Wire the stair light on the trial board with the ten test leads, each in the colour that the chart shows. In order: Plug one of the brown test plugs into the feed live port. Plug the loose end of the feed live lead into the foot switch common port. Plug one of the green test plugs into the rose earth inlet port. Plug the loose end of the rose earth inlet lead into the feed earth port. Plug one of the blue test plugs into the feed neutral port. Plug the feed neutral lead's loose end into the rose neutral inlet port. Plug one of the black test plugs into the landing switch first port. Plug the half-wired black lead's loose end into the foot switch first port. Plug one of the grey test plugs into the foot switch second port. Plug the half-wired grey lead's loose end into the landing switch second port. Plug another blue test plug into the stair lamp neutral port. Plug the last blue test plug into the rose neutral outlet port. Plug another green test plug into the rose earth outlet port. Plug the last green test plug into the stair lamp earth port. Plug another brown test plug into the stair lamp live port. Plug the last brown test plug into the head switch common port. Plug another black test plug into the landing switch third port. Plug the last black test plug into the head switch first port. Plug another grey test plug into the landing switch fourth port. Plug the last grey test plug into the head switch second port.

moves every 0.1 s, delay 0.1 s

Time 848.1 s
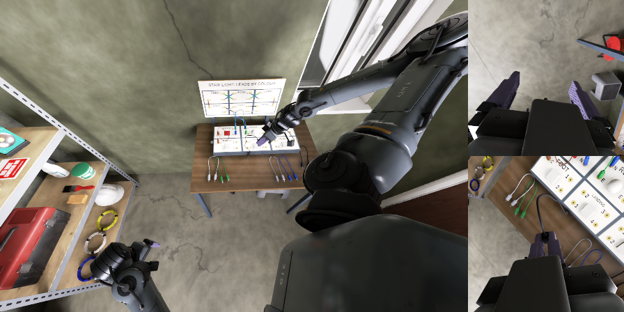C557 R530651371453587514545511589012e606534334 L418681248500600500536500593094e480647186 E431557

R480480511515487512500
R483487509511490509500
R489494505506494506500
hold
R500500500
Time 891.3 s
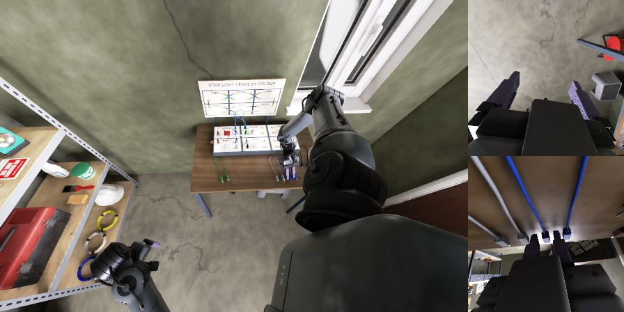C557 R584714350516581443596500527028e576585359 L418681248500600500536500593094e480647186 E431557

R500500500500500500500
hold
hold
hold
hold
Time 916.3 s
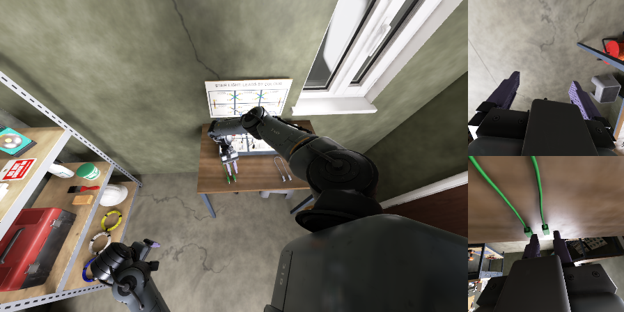C557 R500710353521580444594500535028e524603352 L418682248500600500536500593094e480647186 E431557

R502511492
R501506496
hold
hold
R500500500500500500472
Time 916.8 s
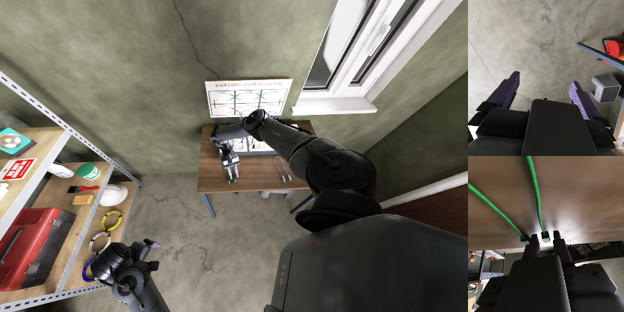C557 R501714351520581444594500534028e525605352 L418682248500600500536500593094e480647186 E431557

R500500500
hold
hold
hold
hold
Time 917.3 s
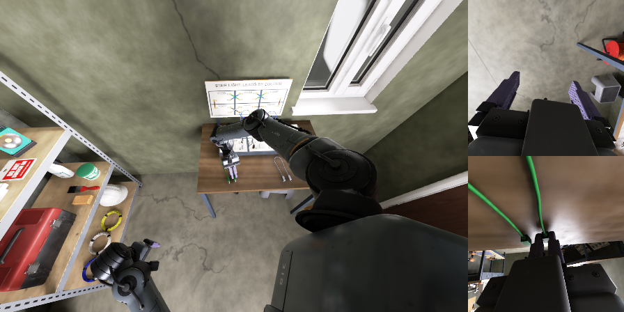C557 R501714351520580444594500534012e525605352 L418682248500600500536500593094e480647186 E431557

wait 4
R501500500
hold
R501500500
hold
hold
R500487500
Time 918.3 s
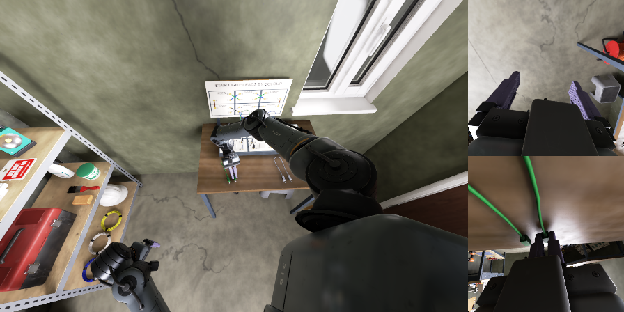C557 R501714351520580444594500534012e525605352 L418682248500600500536500593094e480647186 E431557

R499473501501499501500
R498465505505496505500
R496462506508493509500
R493461507512490513500
R489460509515487516500
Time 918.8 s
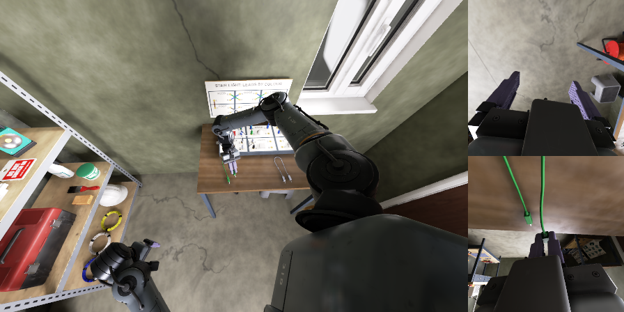C557 R499696353514589457590507544012e544589362 L418682248500600500536500593094e480647186 E431557

R488461510516486518500
R489462510516486518500
R489463510517486518500
R489463511517485518500
R490464512517485518500
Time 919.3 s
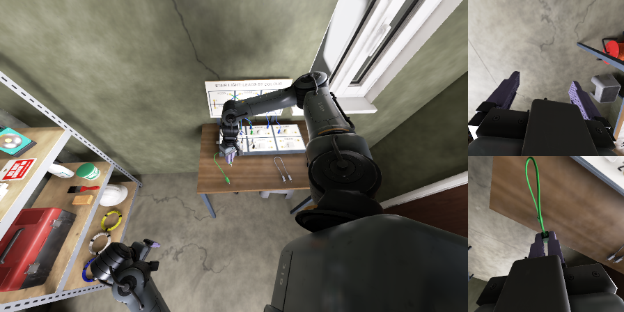C557 R493675359489599489569516570012e567575363 L418682248500600500536500593094e480647186 E431557

R491464513517486518500
R491464514517486519500
R492464515517486519500
R492464516517486518500e539487483
R493466516516486518500
